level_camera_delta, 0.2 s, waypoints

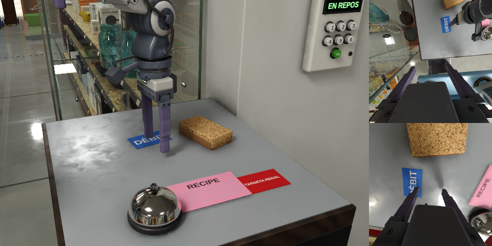R -56 343 655, 0 100 0, 51 0 -86, 61. L -250 81 749, 0 100 0, 39 0 -92, 80. Camera 370, 0 42 91, 100 0 0

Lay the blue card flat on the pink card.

R490475526500499500506 L500500500
